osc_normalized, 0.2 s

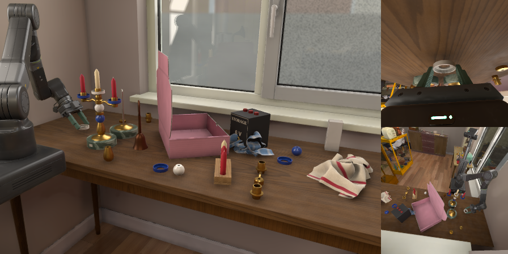R 509 115 895, 5 -63 -78, 100 8 0, 56. Base. Camera -610 -979 1373, 86 40 -31, 42 -91 2

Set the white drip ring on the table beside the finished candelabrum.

[0.001, 0.001, -0.024, 0.000, 0.000, 0.000, 0.16, 0.000, 0.000, 0.000]
